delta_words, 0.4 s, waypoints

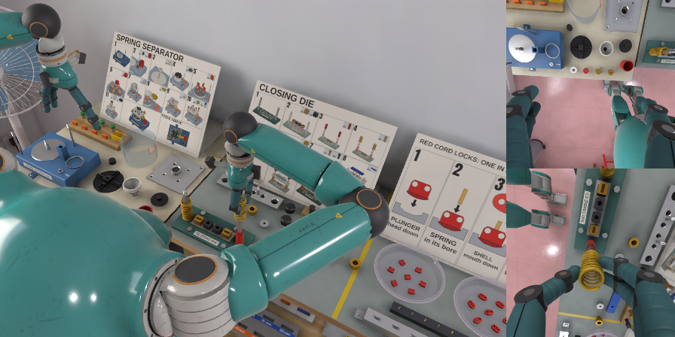R -10 818 711, 0 100 0, 26 0 97, 20, tips 0 -20 145, 12 18 146, -12 18 147. L -416 666 852, 0 100 0, 87 0 -49, 126, tips 0 75 145, 12 -74 147, -12 -74 147. Base. Camera 1794, 2 70 71, 100 -3 0

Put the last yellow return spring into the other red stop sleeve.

R down 55 tipaway 0 close 14t500513495i500491497m500490497 L right 0 B500500500
